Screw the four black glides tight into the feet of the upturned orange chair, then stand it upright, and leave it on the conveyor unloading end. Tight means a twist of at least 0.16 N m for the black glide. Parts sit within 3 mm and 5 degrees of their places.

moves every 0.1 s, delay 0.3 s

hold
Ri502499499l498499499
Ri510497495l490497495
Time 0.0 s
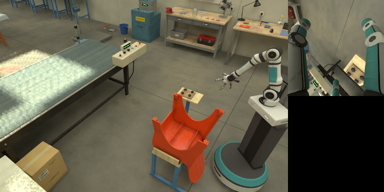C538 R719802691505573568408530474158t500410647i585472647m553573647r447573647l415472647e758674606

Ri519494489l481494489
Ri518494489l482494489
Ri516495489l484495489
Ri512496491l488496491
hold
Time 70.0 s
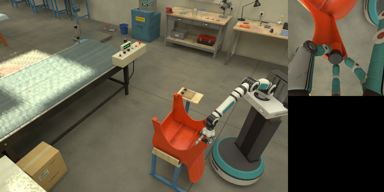C538 R632834519500600500584500446042t500471646i613464629m517523647r483523647l388464629e708722566

R501499502500448500500
R501499501500462500500
R501499501500483500500
hold
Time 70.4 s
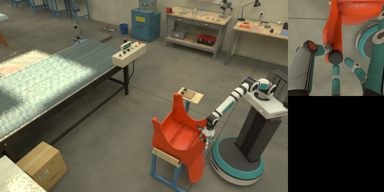C538 R632834519501600500598499521042t500471646i613464629m517523647r483523647l388464629e708722566

hold
R500498502t500502500m498498500r501498500
Rt500505500m497496500r503496500
Rm497495500r503496500
R501498501500501500500t500505500m497495500r503496500
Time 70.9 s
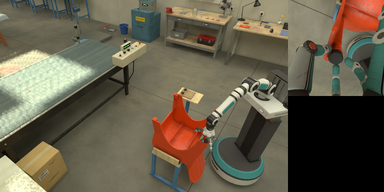C538 R632834519501600500593499536042t500471646i613464629m517523647r483523647l388464629e708722566

R501499501500502500500t500500501m496495500r503496500
R501499501500504501500t500499500m496495500r503495500
R501499501499510501500t500504498m498498498r502498498
R501499501499519500500t500510496i498500502m496495496r504495496l503501503
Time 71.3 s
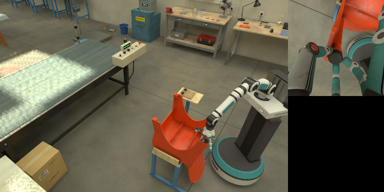C538 R632834519501600500594499535031t500475647i613464629m514518647r486519647l388464629e708722566

R500499501500533500500t500514494i495501505m492492494r506491494l506502505
R500499501500545500500t500514493i493502506m491491493r506490494l506502505
R501498501500551500500t500512494i493502506r506489494l506502505
R501498501500552500500i494502505l506502505
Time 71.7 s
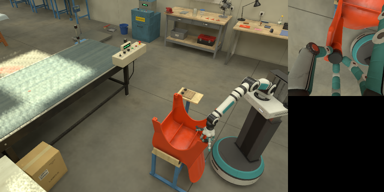C538 R632834519500600500599500514029t500477646i612464630m514517647r488518646l389464631e708721566

R501498501500552500500i494502505m492491494l506502505
R501498501500552500500l506502504
R501498501500552500500i497501502l506502504
R501498502500552500500
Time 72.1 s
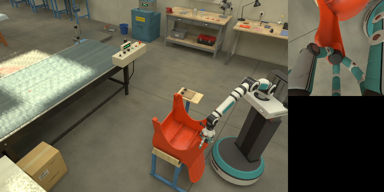C538 R632834519500600500582500442028t500477646i604466637m513517646r488518646l396466637e708721566

R501498502500552500500i499500501l505502503
R501498502500553500500i497501502
R501498502500553500500
R501498502500552500500i498501501r507489494l503501501
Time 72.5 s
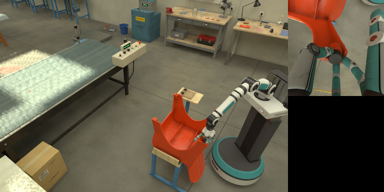C538 R632834518500600500518500402028t500477646i600468640m513517646r487518646l403468641e708721566

R501499502500552500500
R501499502500552500500i499500501l503501501
R501498502500552500500i497501501m491491494l503501501
R502498502500552500500i498501501
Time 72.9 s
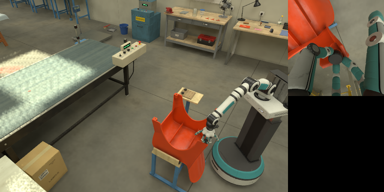C538 R632834518500600500443500418028t500477646i597469642m513517646r488518646l407470644e708721566

R502499502500552500500i500500499l502500501
R502499502500552500500i497501501
R502498502500552500500
R502499502500552500500i495502503m491491494
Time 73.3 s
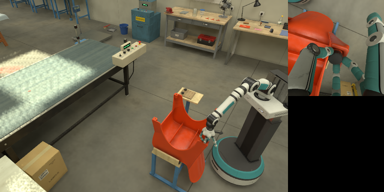C538 R631834518500600500402500482028t500478646i595469643m513517647r488519646l410471645e708722565

R502499502500552500500
R502498502500553500500
R502499502500553500500
R502499502500552500500
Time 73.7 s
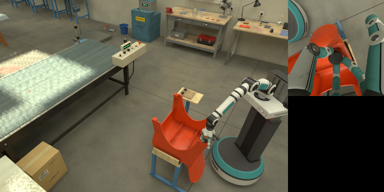C538 R631834518500600501417500556028t500478646i591471644m513517647r488519646l411471645e708722565

R502499502500552500500
R502499501500552500500
R502499501500552500500
R502499501500552500500
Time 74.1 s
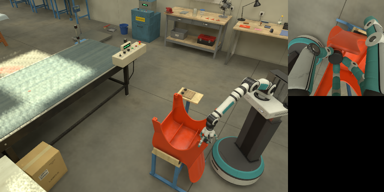C538 R631834519500600501481499598028t500477646i590471645m513517647r488519646l411471645e708722566

R502499501500552500500m490492494
R502499501500539500500
R502498501500518500500
hold
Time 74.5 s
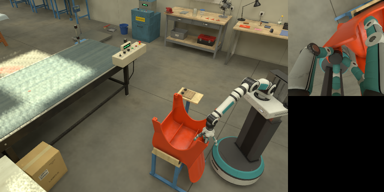C538 R631834519500600500555499583028t500477646i590471645m513517647r488519646l411471645e708722566

hold
R502499501500498500500t500509496m493494496r505493496
R502499501500496500500t500503499m498498499r501498499
R502498501500490500500t500499500m501500500r500501500
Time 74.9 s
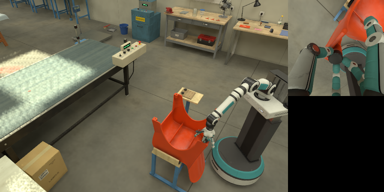C538 R632834519500600500575499566028t500477646i590471645m513517647r488518646l411471645e708722566

R502498501500481500500m500501500r500501500
R501498501500466500500t500500499m500501500r500501500
R501498501499454500500t500500499m500501500r499501500
R501498501499449500500t500497500m502502500r498503500
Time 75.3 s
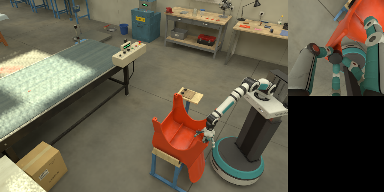C538 R632834519500600501567499574031t500476647i590471645m514518647r487519647l411471645e708722566

R501498501500448500500t500495500i509497495m504504499r497504500l491497495
R500498501500448500500i513495492m504504499r497503500l487496492
R501499501500448500500t500498500i513495492m502502499l487496492
R501499502500448500500i512496491m501501500l488496492
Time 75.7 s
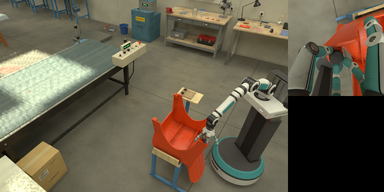C538 R632834519500600500506500600035t500474646i590471645m514521647r486521647l411471645e708721566

R501498502500448500500i510497492l491497494
R500498502500448500500i508498493l492498494
R501499501500447500500i505498495l494498495
R501499501500447500500i503499497
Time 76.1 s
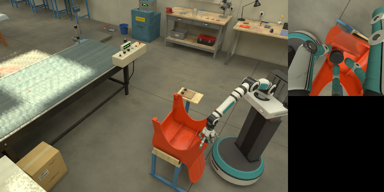C538 R632834519500600500434500575042t500471646i606466635m517524646r483523647l395466636e708721566

R501499501500448500500
R501499501500448500500
R501499501500448500500l499500499
R500499501500448500500
